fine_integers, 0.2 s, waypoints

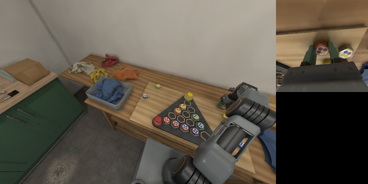R 590 -277 33, -1 0 -100, 5 -100 0, 38. Base. Camera 12 194 635, 60 23 -76, 36 -93 0
59038,-27738,3277,31395,744,-122,3835,0,0,0

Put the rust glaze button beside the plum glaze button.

58679,-26805,4777,31392,742,-112,3114,4,0,-4
